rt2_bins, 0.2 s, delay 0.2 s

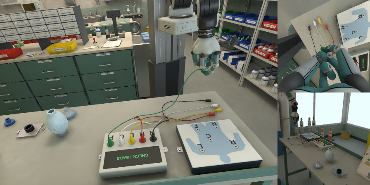R 474 -159 1072, 6 8 -100, -6 -100 -8, 23, tips 0 32 90, 14 -1 144, -3 -11 125, 8 -14 107, -9 0 142. Base. Camera 933 -630 1381, -79 27 -54, 38 92 -10

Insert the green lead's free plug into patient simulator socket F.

0 154 105 118 102 129 119 208 128 128 128 128 128 128 128 128 128 128 128 128 128 128 128 128 128 128
